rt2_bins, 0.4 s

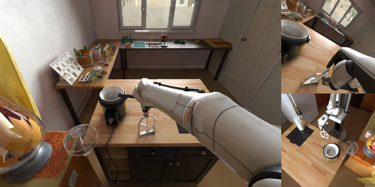R 546 115 1129, 5 -2 -100, 96 -26 5, 21, tips 22 36 177, 22 96 178, 9 62 105, -14 57 94, -31 55 84. Base. Head 0 38. Camera 27 157 1663, 79 0 -61, 0 -100 0

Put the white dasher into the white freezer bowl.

0 132 130 128 128 128 128 216 128 128 128 128 128 128 128 128 128 128 128 128 128 128 128 128 128 128 128 128
